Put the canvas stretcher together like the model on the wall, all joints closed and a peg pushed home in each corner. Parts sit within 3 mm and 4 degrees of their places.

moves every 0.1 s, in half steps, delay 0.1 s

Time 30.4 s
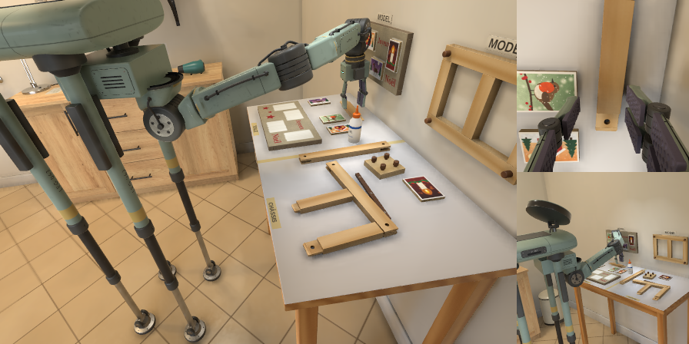C535 R576605500506600501600494507050e512548432

R508516503e501500508
R502510500
hold
hold
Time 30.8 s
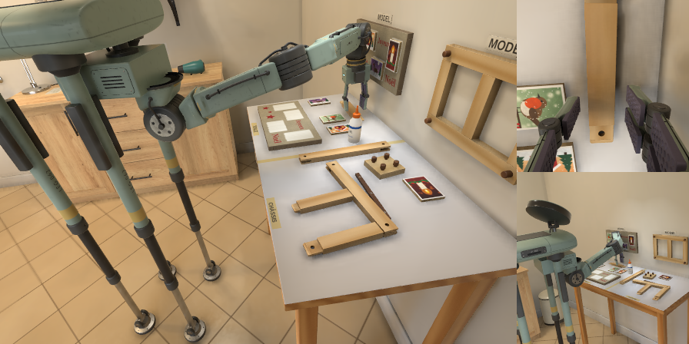C535 R577607500507600500600493505050e512549433

hold
R500500500500500500494
hold
R498502502
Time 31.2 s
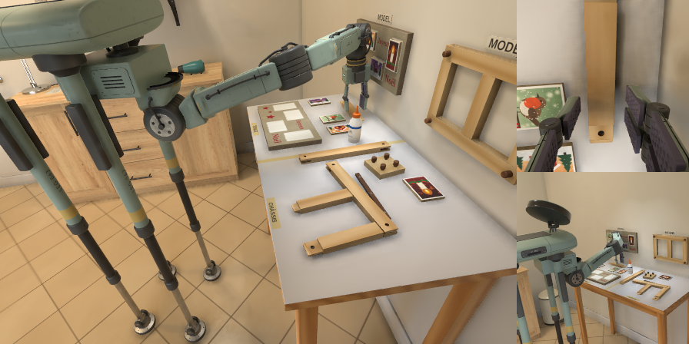C535 R577607500507600500600493505044e512549433

R497504504
R499514504500498500500
R500522502
R500522502
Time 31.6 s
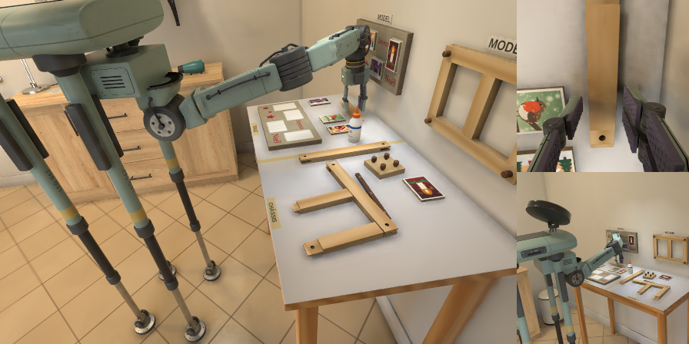C535 R577610501507600500600493506044e512550433

R502518500
R502512500
hold
hold
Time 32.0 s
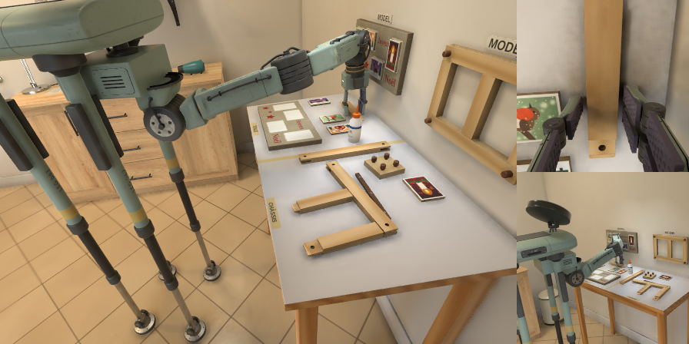C535 R577612501507600500600493506044e512552433

hold
R500500500500500500460
R500500500500500500460
R500500500500500500460
R500500500500500500460
hold
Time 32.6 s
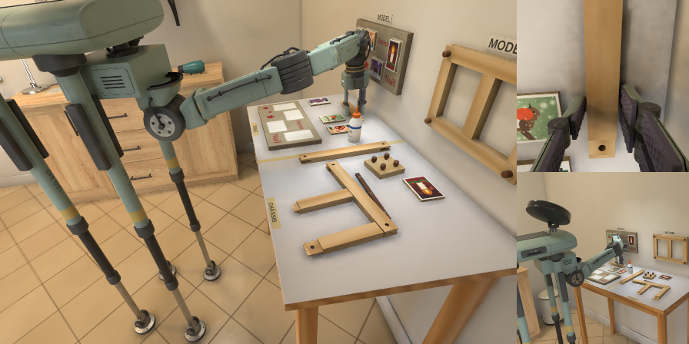C535 R577612501507600500600493506032e512551433

hold
hold
hold
hold
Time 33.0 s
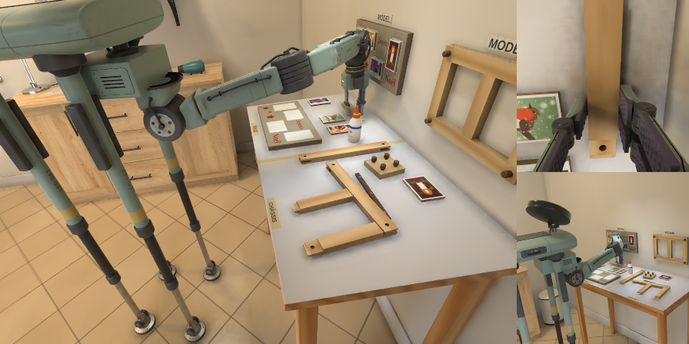C535 R577612501507600500600493506031e512551433

hold
R498490500
R498478498
R493464495
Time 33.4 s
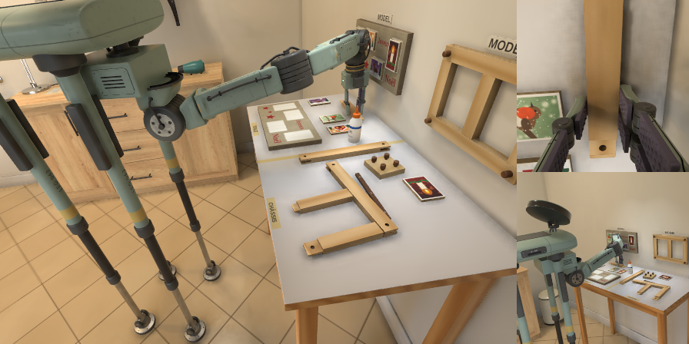C535 R577610501507600500600493506031e512551433

R485456490
R466458474e486460457
R448466457
R431482439500498502500e483484401
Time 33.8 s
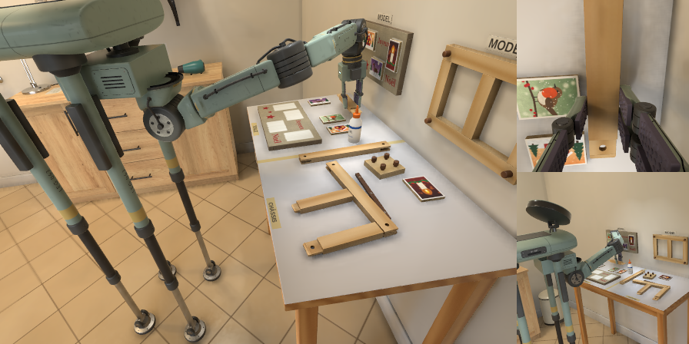C535 R570602495508600500600492506031e509543424

R417494424500494502500e478498384
R416500414500482502500e466496380
R418500412500468502500e459498387
R419500408500450502500e460530386
